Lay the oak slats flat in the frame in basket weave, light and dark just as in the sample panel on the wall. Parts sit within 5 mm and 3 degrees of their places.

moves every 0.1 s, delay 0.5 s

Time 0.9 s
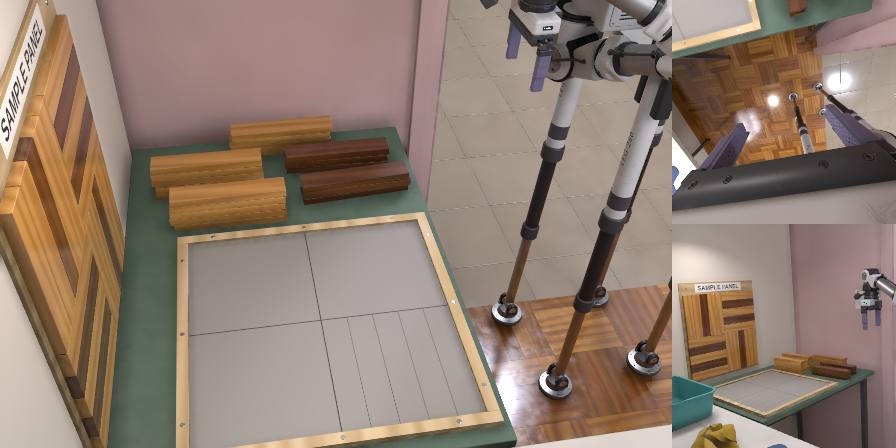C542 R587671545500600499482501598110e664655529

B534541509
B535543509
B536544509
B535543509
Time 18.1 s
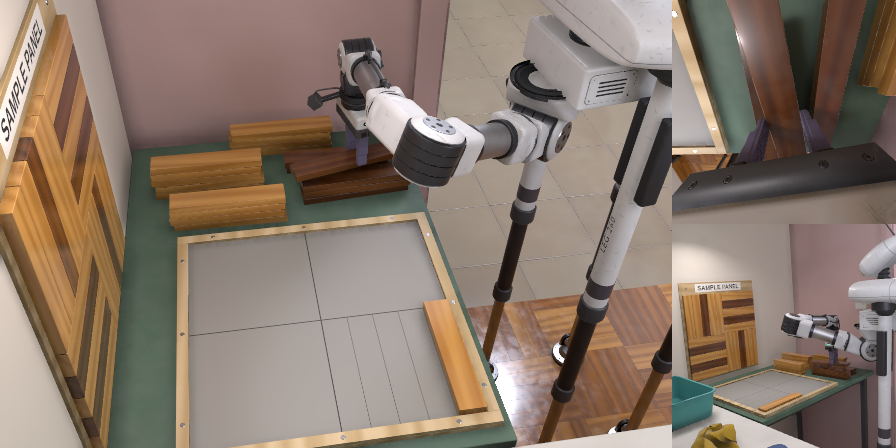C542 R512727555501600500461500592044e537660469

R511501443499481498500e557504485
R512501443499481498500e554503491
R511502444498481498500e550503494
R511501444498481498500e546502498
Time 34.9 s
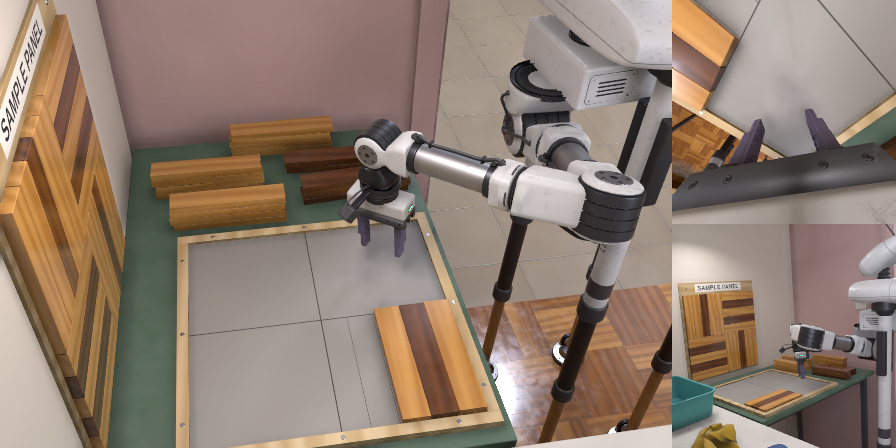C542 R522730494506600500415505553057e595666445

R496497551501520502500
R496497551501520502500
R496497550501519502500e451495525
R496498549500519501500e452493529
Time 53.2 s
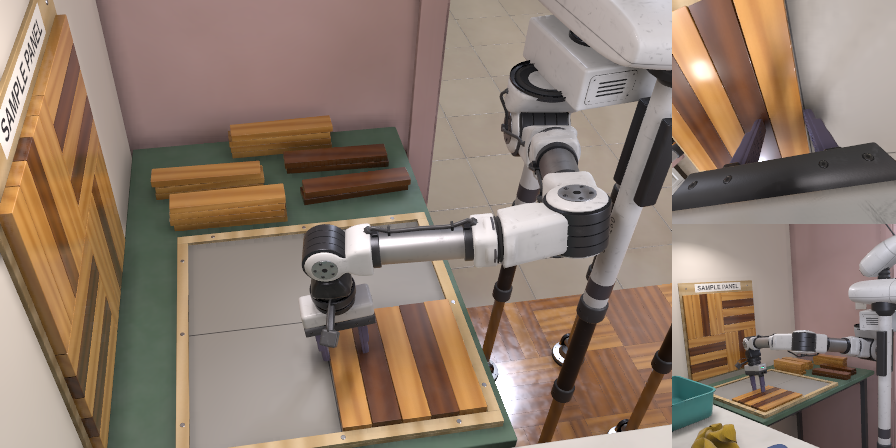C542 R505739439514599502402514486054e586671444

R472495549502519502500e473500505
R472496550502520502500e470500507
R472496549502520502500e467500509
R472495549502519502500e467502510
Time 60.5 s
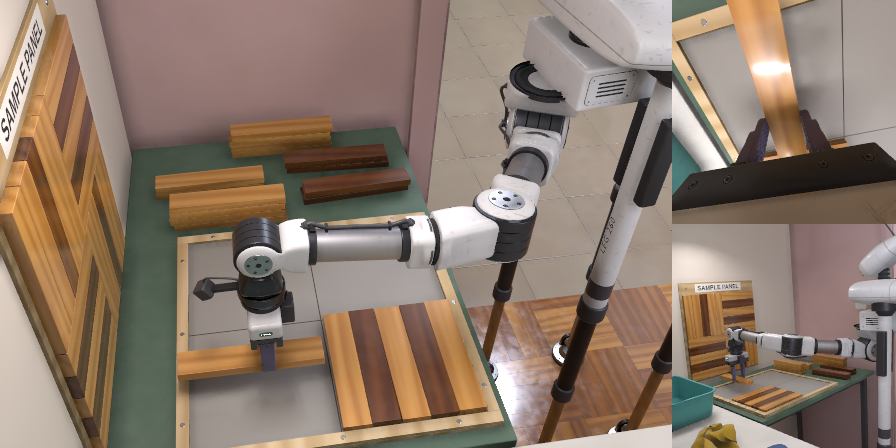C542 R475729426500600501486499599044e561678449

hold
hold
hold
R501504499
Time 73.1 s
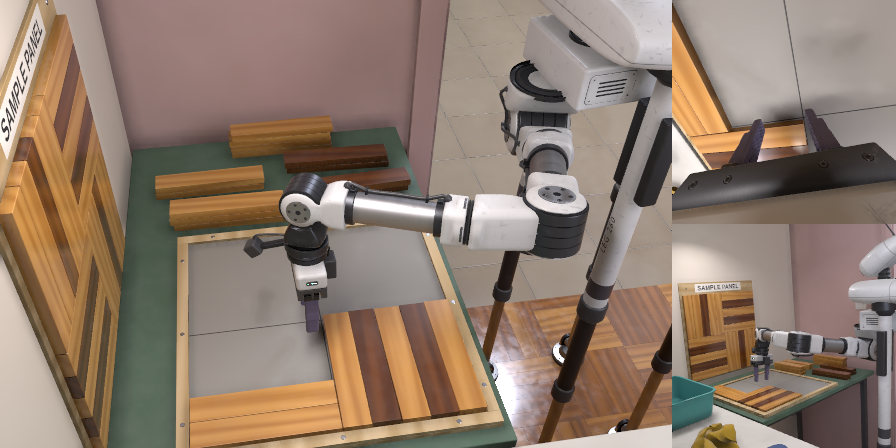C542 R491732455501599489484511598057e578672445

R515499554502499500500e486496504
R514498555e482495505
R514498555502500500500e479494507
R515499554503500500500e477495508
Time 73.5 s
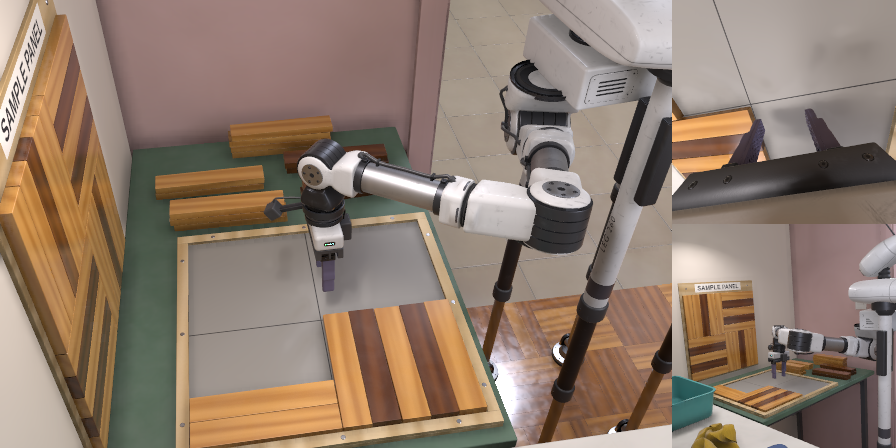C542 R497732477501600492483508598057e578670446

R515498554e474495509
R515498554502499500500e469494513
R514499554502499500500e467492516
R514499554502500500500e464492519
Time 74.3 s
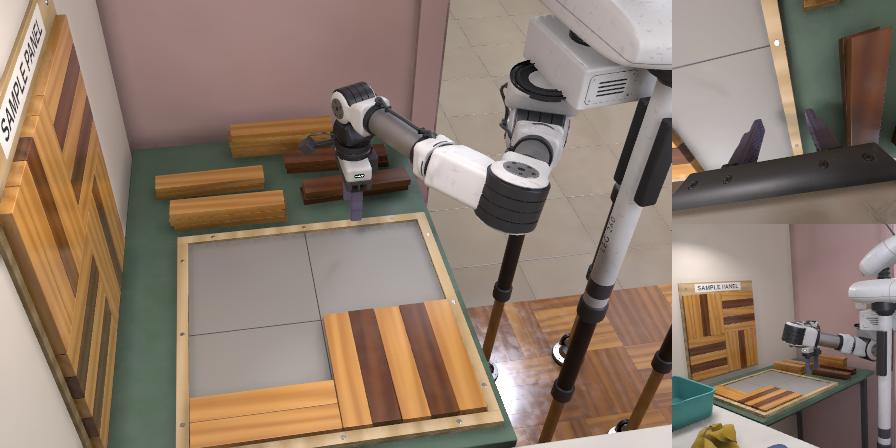C542 R510730522500600496482504598057e561665452

R504508516
hold
R500501501
hold
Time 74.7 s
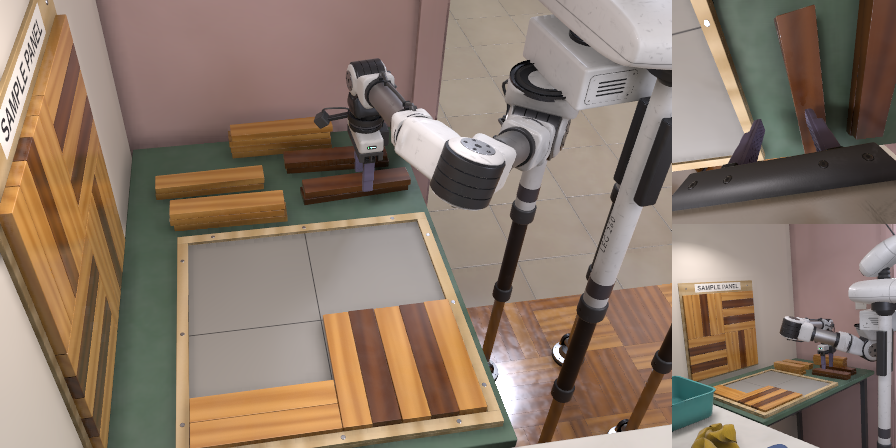C542 R516730544500600498481502598057e546661461

R500500500
R500505500501499500500
R501513499
R501516499
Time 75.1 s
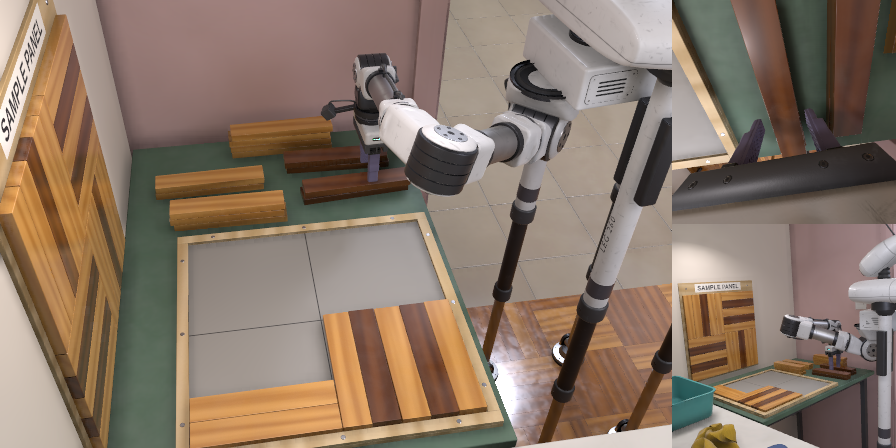C542 R518733553500600499481501598057e539661467

R500512499
R500506500
hold
R500501500
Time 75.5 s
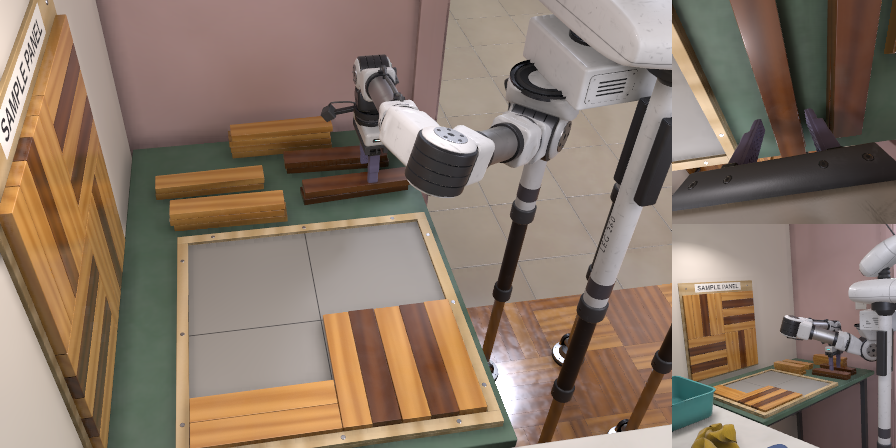C542 R518734553500600500481500598057e539662467

R500500500500500500478
R500500500
hold
hold
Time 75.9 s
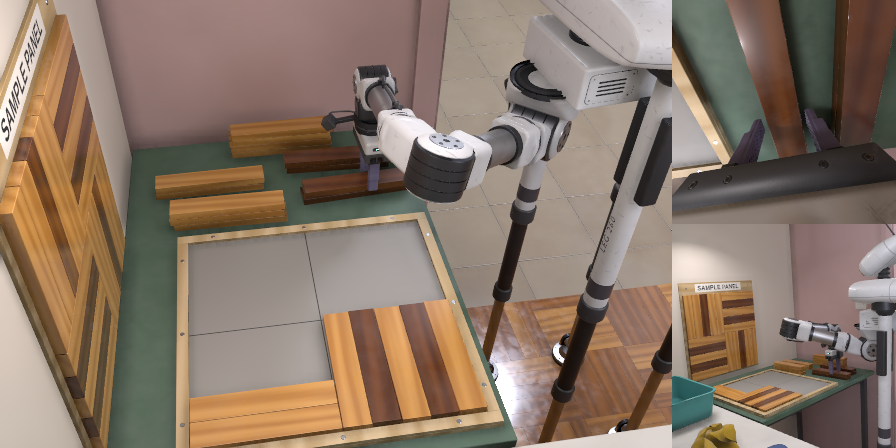C542 R519738553500600500480500598057e538664466

hold
hold
hold
hold
R499491499
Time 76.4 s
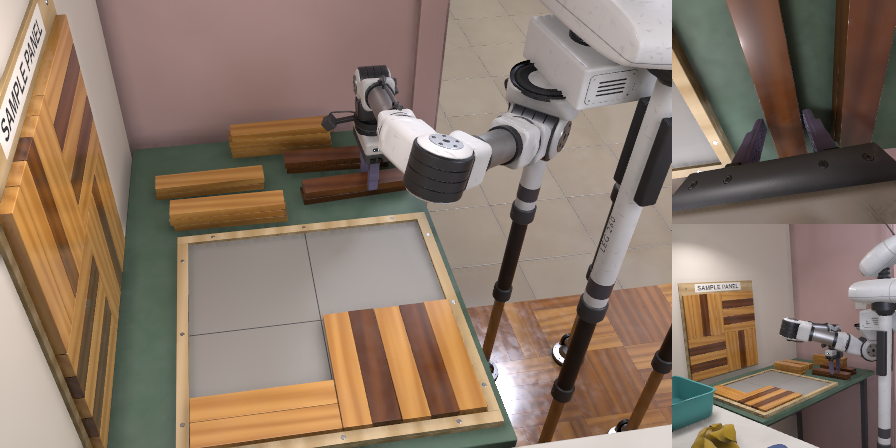C542 R519738553500600500480500598052e538664466

R498482496
R495474484
R490472469499500500500e530491482
R486480456e537497478
R483492450498501500500e536504477
R482500447498501500500e534509479
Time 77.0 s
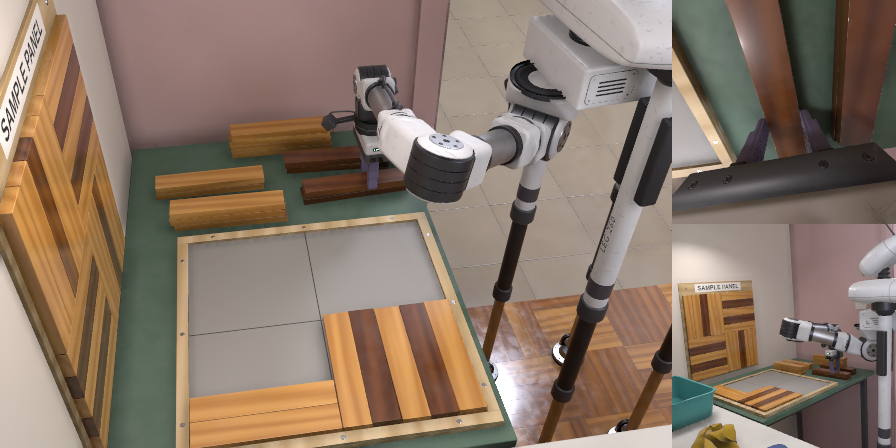C542 R519737553500600500481500598044e539664466

R482502446497501500500e532508482
R482502445497500500500e530508485
R482502446498500500500e526507489
R482502446498500500500
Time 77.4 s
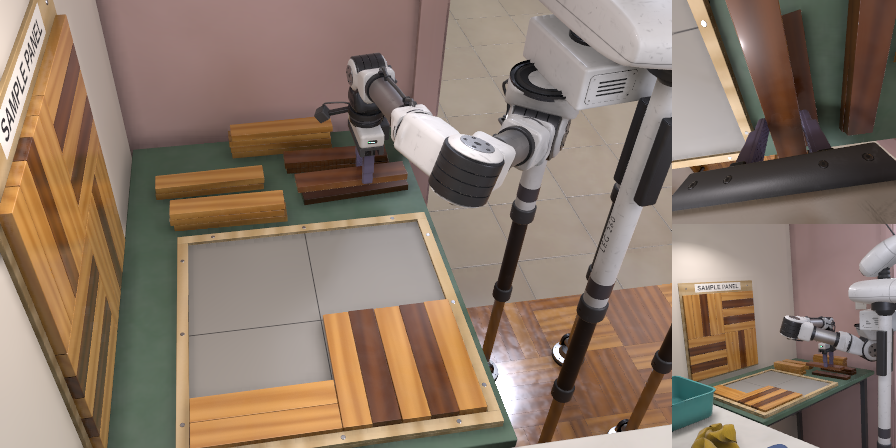C542 R515727541500600500481500598044e550661459

R482501446497501500500
R482501446
R482501446498501500500e513504496
R482501446498500500500e510502497
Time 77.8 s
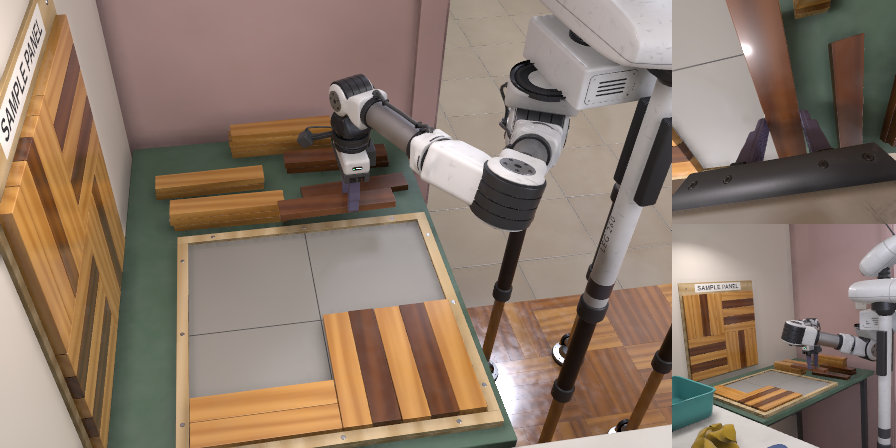C542 R507728519500600497482503598044e563665451

R482501446497500500500e506502498
R482501447497501500500e503505498
R482501447e500504499
R482501447498501500500e497503500
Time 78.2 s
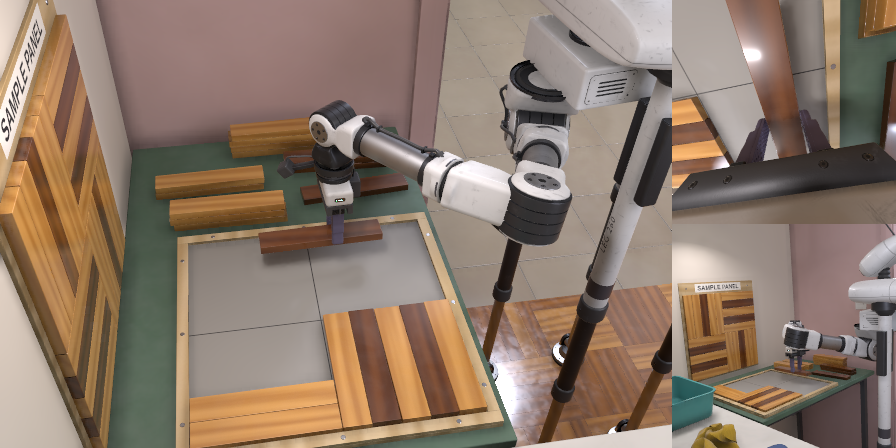C542 R501728499501600494483506598044e572669447

R482501447497500500500e493503501
R481501447e490503502
R481501447497501500500
R482502448
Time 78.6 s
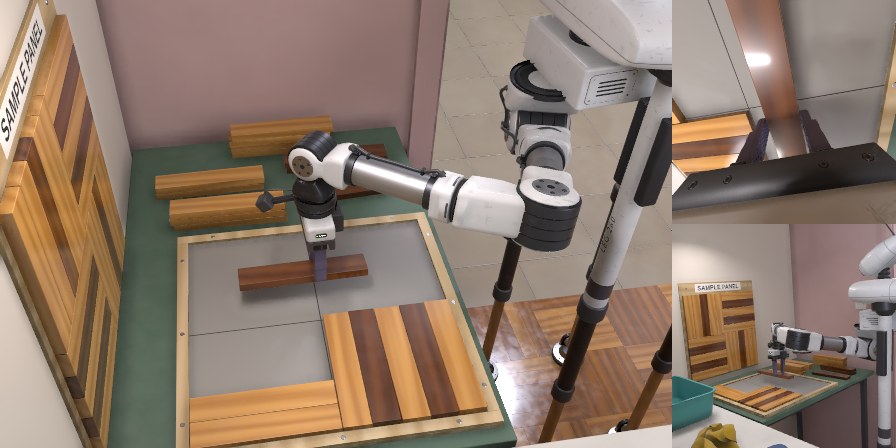C542 R492729474502600492484509598044e575671446

R483504453498501501500
R487507464498500501500
R491509478
R495506491
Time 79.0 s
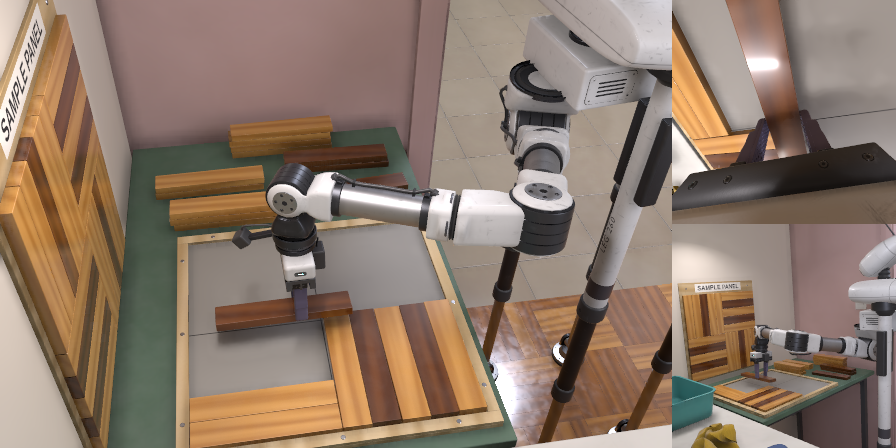C542 R485730452503599489484511598044e572672446

R497502498
Re499495501
hold
hold
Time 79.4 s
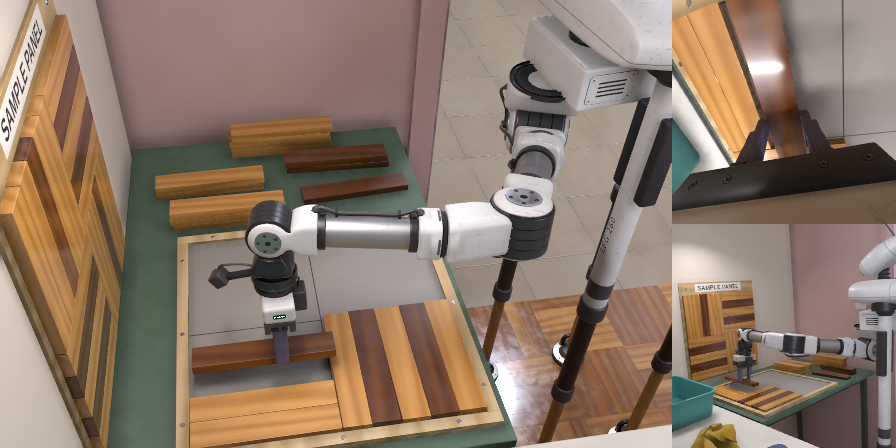C542 R478732432503599487485513598044e566676447

R501509497
R501517494
R501517494
R500509497
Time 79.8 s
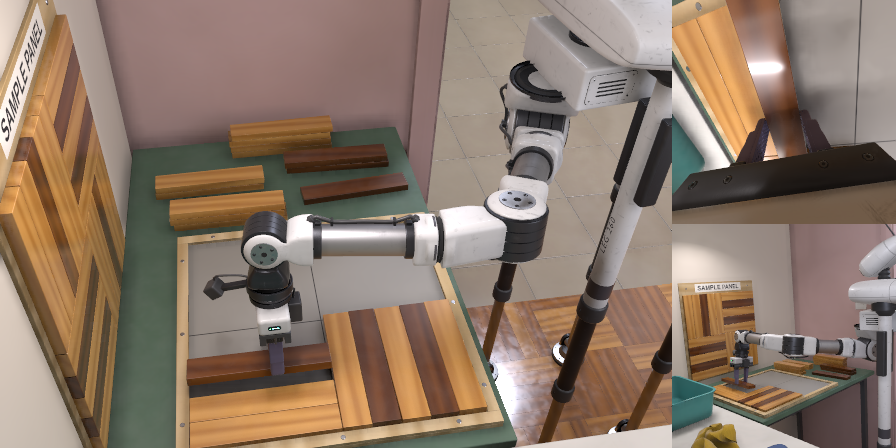C542 R477733430502599486485514598044e565676448

R501503499
hold
hold
hold
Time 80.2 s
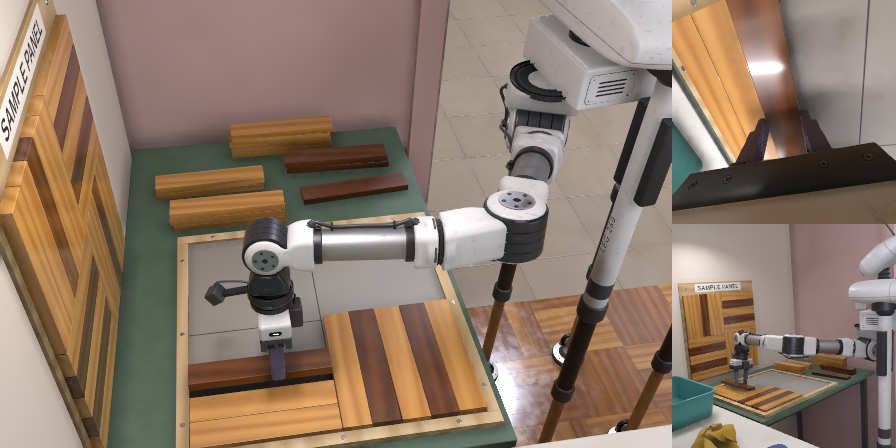C542 R477737429502599486485514598044e565678448

R500500500501500500510
hold
hold
hold
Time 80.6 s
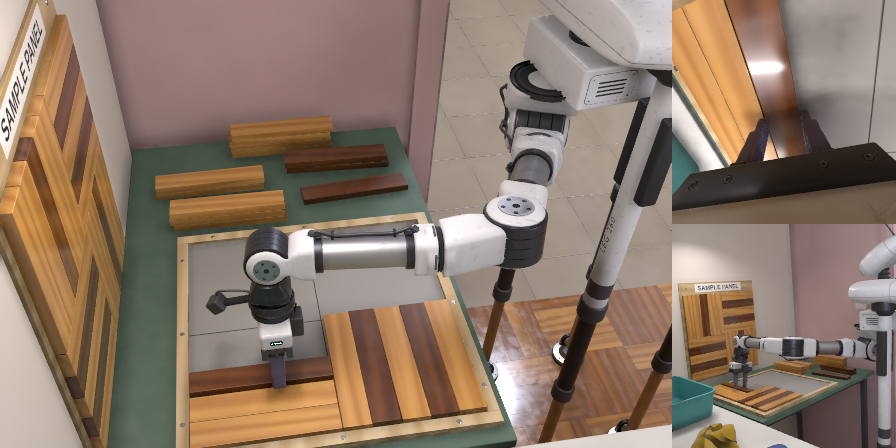C542 R478739428502599486485514598044e565679447

hold
hold
R500500498
R500500496
R501500495
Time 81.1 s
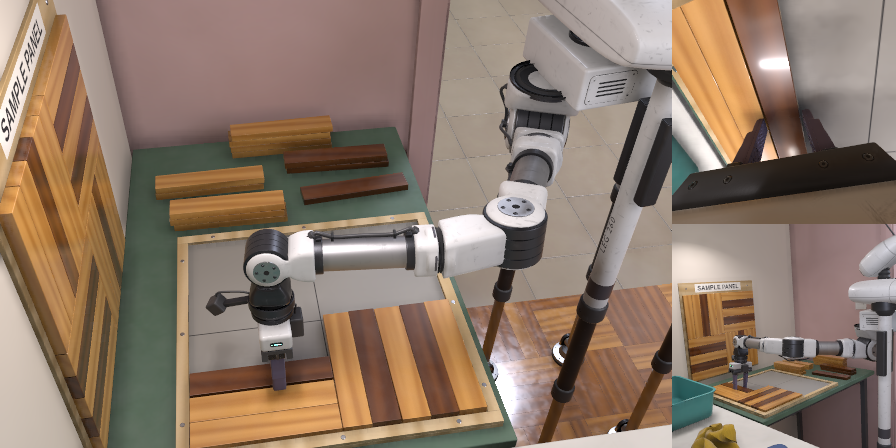C542 R478739428502599487485513598054e565680447

R501500496
R500496500
R498489505
R496484517
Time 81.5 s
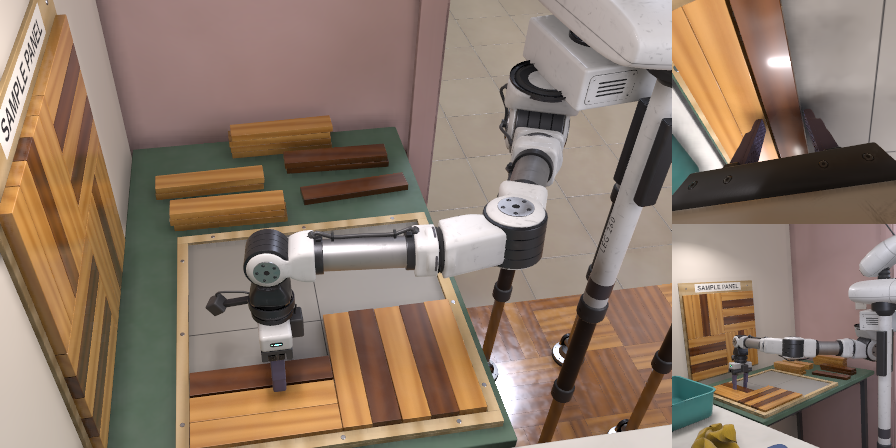C542 R478739427502599487485513598054e565680447

R492483532501500500500e495487504
R489487544501500500503
R488492550502500500500
R487495553
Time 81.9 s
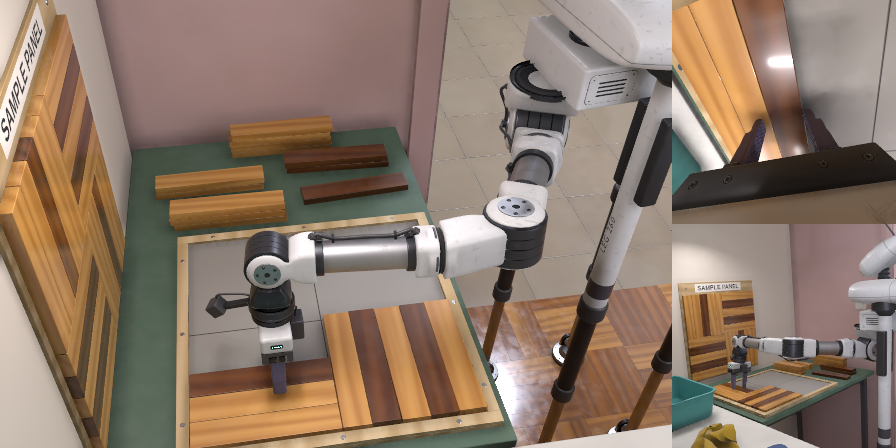C542 R478739426502599487485513598054e565680447

R486496554502501500500e484496507
R487496554503501500500e483495508
R487496553e482496509
R487497553502500500500e480499510
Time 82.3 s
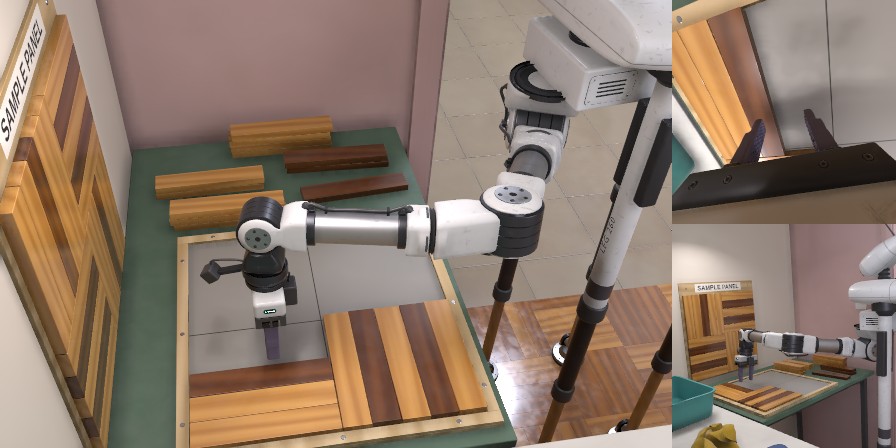C542 R474732441502599488485512598054e563675449

R487496554502500501500e477498512
R487496553503500501500e477499513
R487496553e476499515
R487496553502500500500e474499517
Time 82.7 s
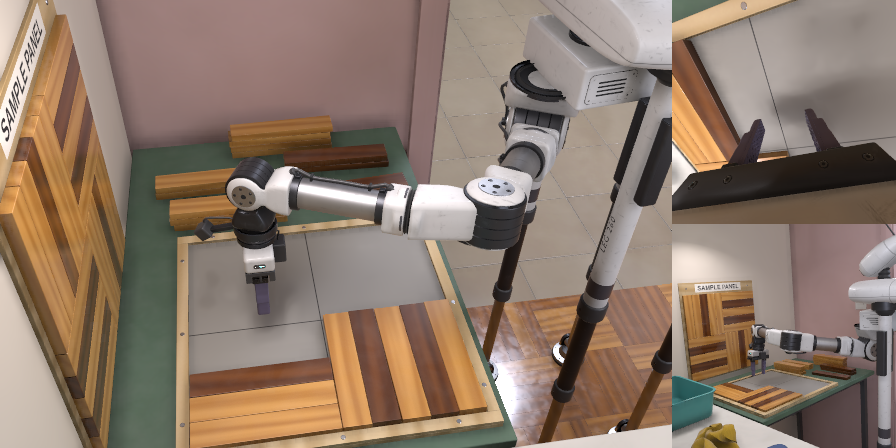C542 R469730463502600491486509599057e557674451

R487496554502500500500e474498519
R487496553503500500500e475497520
R487497553
R487497552502500501500
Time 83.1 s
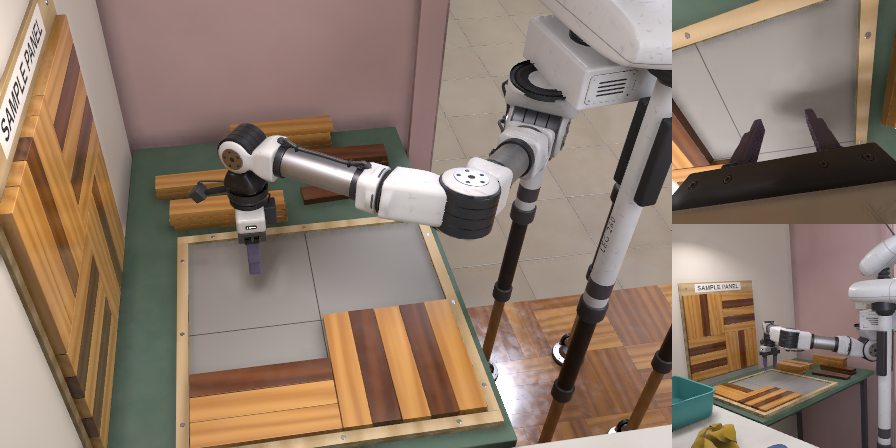C542 R464729485501600494486506599057e548673456

R487498551502500501500
R489501542502500501500e480501521
R493506529e486501515
R496507515501500500500
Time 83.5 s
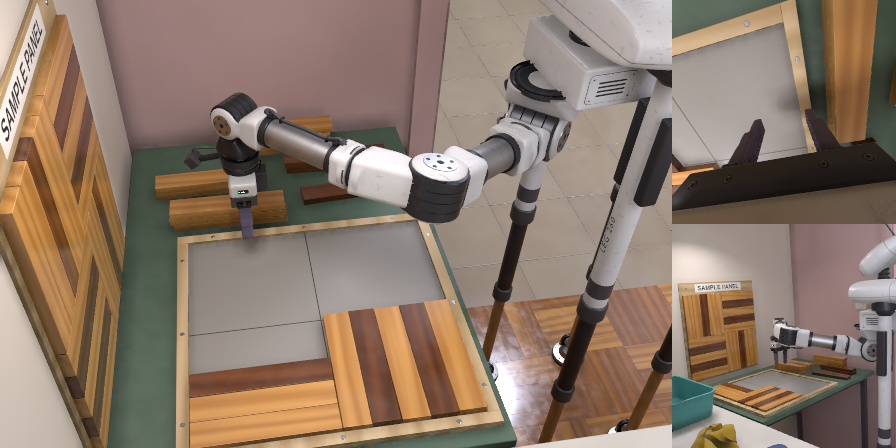C542 R458727507501600497486503599057e537672464

R499504506
hold
R500500500
hold
